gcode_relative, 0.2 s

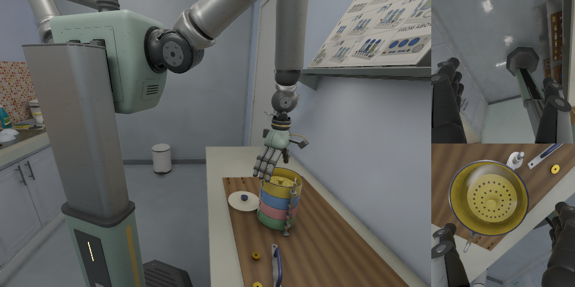R 149 -543 1051, 1 0 -100, -90 43 0, 126, tips 0 -85 139, 23 83 141, 0 83 141, -23 84 141. L 429 361 1371, 0 0 -100, 0 -100 0, 126, tips 0 76 145, 23 -74 147, 0 -74 147, -23 -74 147. Base. Camera -500 -547 1367, 88 31 -35, 34 -94 2

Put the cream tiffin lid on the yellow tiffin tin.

T1 G91 G1 X-7.0 Y15.7 Z-6.3
T2 G91 G1 X0.0 Y0.3 Z-0.1
